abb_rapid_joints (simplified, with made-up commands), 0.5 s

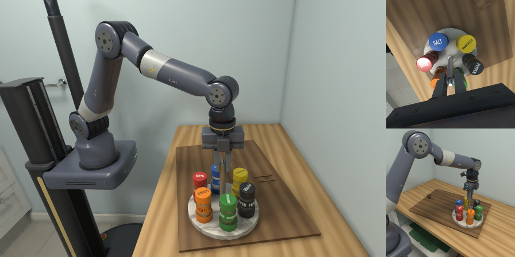R joints 22 43 64 0 73 67, 563 -199 181, 0 -1 -100, 100 3 0, 17. Torso joints 571. Base. Camera 548 -725 556, -11 90 -43, 99 9 -6
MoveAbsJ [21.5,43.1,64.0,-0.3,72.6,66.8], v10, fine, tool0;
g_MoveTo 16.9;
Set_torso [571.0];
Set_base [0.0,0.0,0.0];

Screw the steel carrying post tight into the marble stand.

MoveAbsJ [21.6,42.9,64.5,0.0,72.0,134.6], v10, fine, tool0;
g_MoveTo 8.8;
